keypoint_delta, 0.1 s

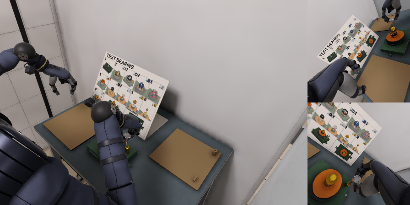R -66 599 545, 0 100 0, 65 0 76, 23, tips 15 29 124, 24 68 125, 7 66 125, -10 43 56, -22 42 51. L -371 556 760, 0 100 0, -94 0 -34, 43, tips 15 -18 124, 24 -76 125, 7 -75 125, -10 -40 66, -21 -39 59. Base. Camera 1568, 4 62 79, 100 -6 0

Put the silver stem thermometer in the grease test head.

R500503500510500511491500489t501508498i499496499m500496498r500500500l500500500 L500500500504500501496500498t500500500i500501500m500500500r500500499l500500500 B500500500
